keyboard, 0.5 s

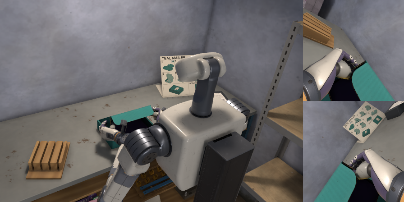R 53 951 1376, -82 17 54, 55 5 83, 1, tips 18 40 124, 23 55 125, 4 56 127, -10 43 56, -22 42 51. L -170 953 1237, -12 18 98, 99 -5 13, 1, tips 17 -38 124, 23 -54 126, 5 -55 125, -10 -43 56, -22 -42 50. Base. Camera 1923, 4 54 84, 100 -8 0

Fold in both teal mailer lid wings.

R> f1 z13 thumb 1 -25 6 index 3 17 4 middle 6 28 9 L> x1 middle 1 -1 0
